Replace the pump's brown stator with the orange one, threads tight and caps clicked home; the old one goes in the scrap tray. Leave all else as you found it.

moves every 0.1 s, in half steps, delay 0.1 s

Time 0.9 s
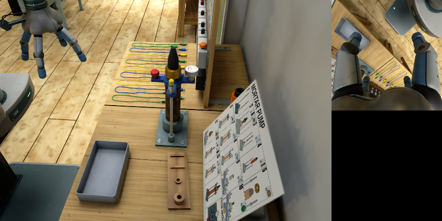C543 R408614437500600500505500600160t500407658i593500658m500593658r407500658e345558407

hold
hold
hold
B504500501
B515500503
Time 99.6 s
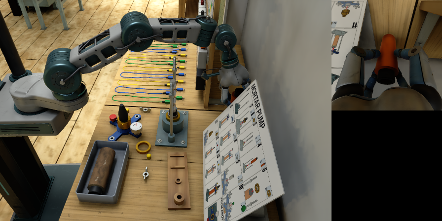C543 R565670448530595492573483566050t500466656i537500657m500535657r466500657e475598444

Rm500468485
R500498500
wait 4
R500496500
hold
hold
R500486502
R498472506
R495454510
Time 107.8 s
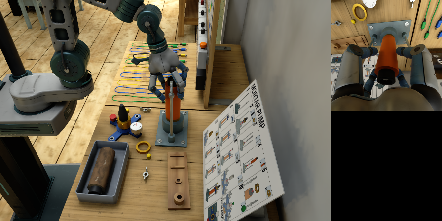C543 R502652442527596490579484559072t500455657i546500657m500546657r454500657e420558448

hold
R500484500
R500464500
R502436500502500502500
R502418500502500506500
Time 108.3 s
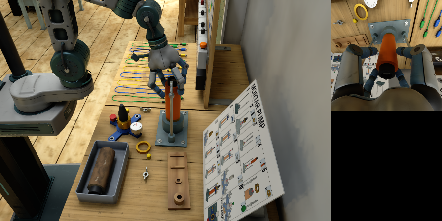C543 R502647442527596490579484559072t500455657i546500657m500546657r454500657e418558448

R500418498503498510500
R496428500505496512500
R478452497503492514500
R454478497501488514500
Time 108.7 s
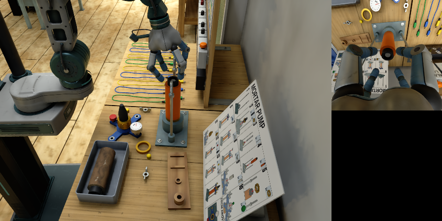C543 R500630441519598493579489561072t500455657i546500657m500546657r454500657e417558447

R430502495503482516500
R416520492505476518500
R423540481505476520500
R436558472505476520500
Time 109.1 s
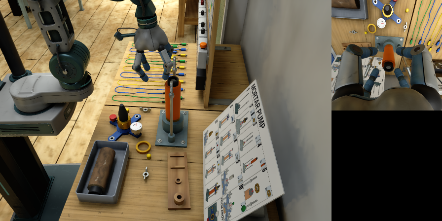C543 R486632440509600497570496571072t500455657i546500657m500546657r454500657e410559446

R452574463503474516500
R465584454503474510500
R479588448502474504500
R490590447500474500500
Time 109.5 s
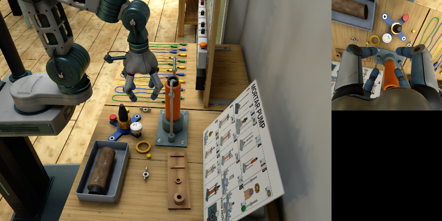C543 R476651431500600500554500584072t500455657i546500657m500546657r454500657e410559440

R496590448500474500500
R498590446500474500500
R497586450498478498500
R497580456498484498500
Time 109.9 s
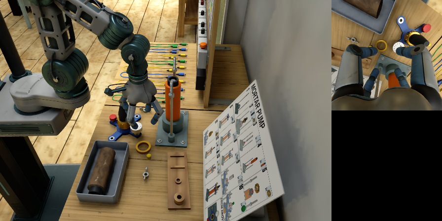C543 R475670419499600501537500593072t500455657i546500657m500546657r454500657e422559432

R498562472498490498500
R501544484
R500522494
hold
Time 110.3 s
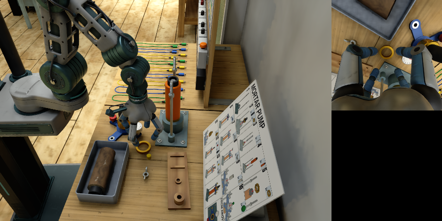C543 R475680415500600500533500594072t500455657i546500657m500546657r454500657e431560428

hold
hold
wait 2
R502500500
hold
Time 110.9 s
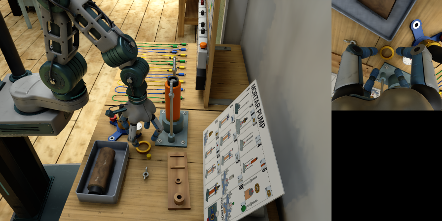C543 R475680415500600500533500594072t500455657i546500657m500546657r454500657e430560428

hold
hold
R502518502
R502538502
R500560502
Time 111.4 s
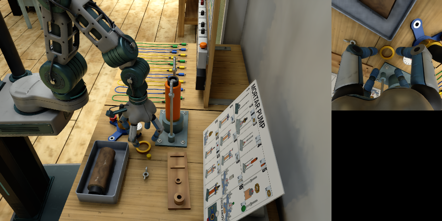C543 R475682415500600500533500594072t500455657i546500657m500546657r454500657e432560427

R500568500
R500556500
R500536500
R498516500
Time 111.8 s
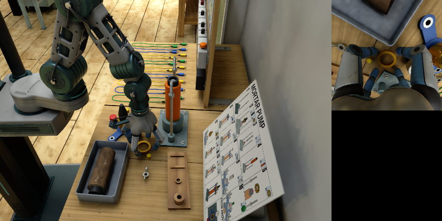C543 R476695416500600500533500594072t500455657i546500657m500546657r454500657e446566424

hold
R500502500
Rt500504500i496500500m500496500r504500500
hold
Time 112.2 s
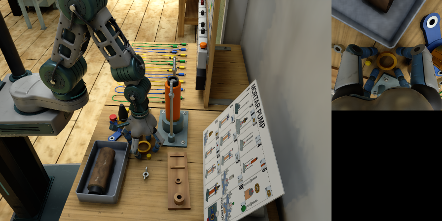C543 R476696416500600500533500594072t500455657i545500657m500545657r455500657e446566424

Rt500504500i496500500r504500500
Rt500504500i496500500m500496500r504500500
Rt500504500i496500500m500496500r504500500
Rt500504500i496500500m500496500r504500500
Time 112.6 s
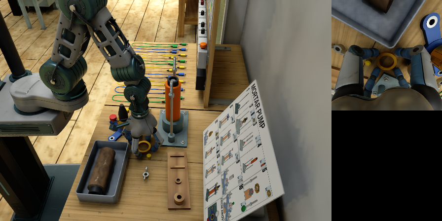C543 R476696416500600500533500594063t500460657i542500657m500542657r460500657e446566424

Rt500504500i496500500m500496500r504500500
Rt500504500i496500500m500496500r504500500
Rt500499500i496500500m500496500r504500500
Rt500499500i501500500m500501500r504500500
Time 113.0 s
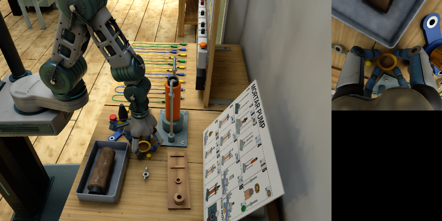C543 R476696416500600500533500594056t500463657i538500657m500538657r464500657e446566424

Rt500502499i497500499m500498499r503500499
Rt500508498i490500497m500491497r509500497
Rt500512496i482500494m500483494r516500494
Rt500512497i481500494m500483495r517500494
Ri482500494
Rt500510497
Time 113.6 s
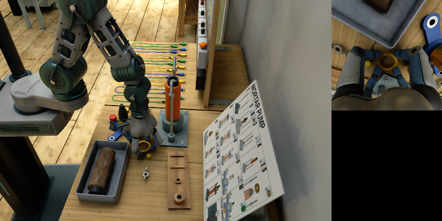C543 R475696416500600500533500594050t500466657i536500657m500535656r467500656e446566424

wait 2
R500488500
R500468500500502500500
R500440502500506500500
R500420504500510500500
